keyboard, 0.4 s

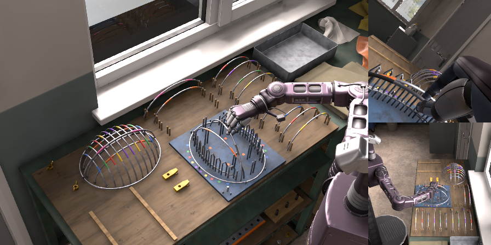R 189 1150 1037, -48 83 -28, -76 -55 -35, 0, tips 14 32 105, 13 47 106, 6 37 55, -9 35 50, -18 35 45. Base. Camera 1269, 2 73 68, 100 -3 0

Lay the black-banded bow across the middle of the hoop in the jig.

> z7 thumb -1 -6 0 index -1 6 0 middle 0 1 2 ring 0 0 3 little 0 0 2
